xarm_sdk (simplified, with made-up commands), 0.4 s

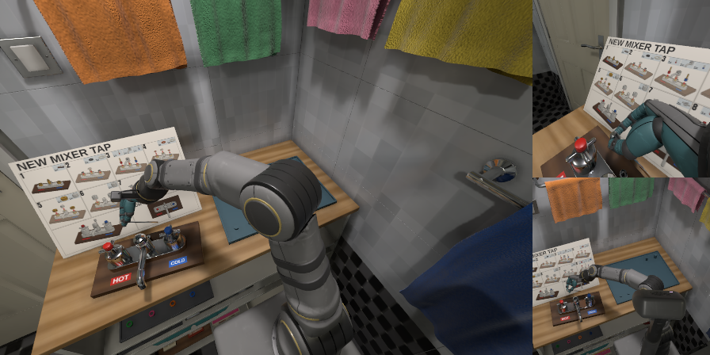R 478 316 148, -24 57 -79, 96 26 -11, 2, tips 13 29 104, 13 50 105, 5 38 53. Base. Camera 13 123 623, 65 -32 -69, -45 -90 0
arm.set_servo_cartesian([477.7, 316.2, 148.5, -172.1, -37.4, 100.2])
arm.set_gripper_position(25)
arm.move_thumb(12.8, 29.0, 104.0)
arm.move_index(13.2, 49.9, 104.9)
arm.move_middle(5.4, 38.0, 53.0)
base.move(0.0, 0.0, 0.0)

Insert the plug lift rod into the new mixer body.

arm.set_servo_cartesian([482.3, 308.4, 163.5, -169.5, -57.0, 105.6])
arm.set_gripper_position(0)
arm.move_thumb(14.0, 42.4, 99.5)
arm.move_index(15.4, 37.1, 100.1)
arm.move_middle(5.4, 37.5, 53.7)
base.move(0.0, 0.1, 0.0)
